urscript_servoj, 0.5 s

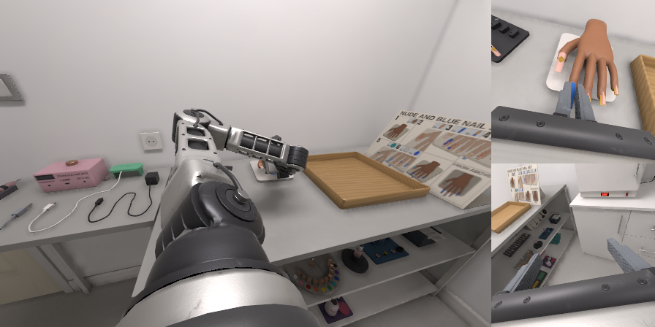R joints -4 60 47 135 -85 75 0, 378 -302 241, 76 50 -42, 55 -84 0, 110. L joints 53 104 -69 117 -140 89 111, 287 629 77, 3 80 -60, 100 -3 0, 9. Torso joints 313. Base. Head 78 27. Camera 58 87 396, 19 87 -45, 98 -21 0
servoj([-0.0730, 1.0451, 0.8119, 2.3510, -1.4873, 1.3012, -0.0064]) # right
rq_move(0) # right
servoj([0.9248, 1.8186, -1.1994, 2.0470, -2.4470, 1.5593, 1.9403]) # left
rq_move(235) # left
set_torso([0.313])
set_base([0.000, 0.000, 0.0000])
set_head([1.3603, 0.4708])

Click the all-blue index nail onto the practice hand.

servoj([-0.0720, 1.0451, 0.8144, 2.3493, -1.4848, 1.3032, -0.0072]) # right
servoj([0.9298, 1.8340, -1.1853, 2.0585, -2.4280, 1.5573, 1.9186]) # left
rq_move(245) # left
